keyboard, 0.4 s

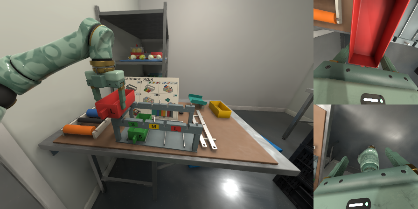R 426 163 35, 0 100 0, 57 0 -82, 110. L -168 165 350, -1 100 1, 99 1 -16, 82. Base. Head 25 25. Camera 395, 0 42 91, 100 0 0

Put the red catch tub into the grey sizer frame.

L> d74 r11 s56 x5
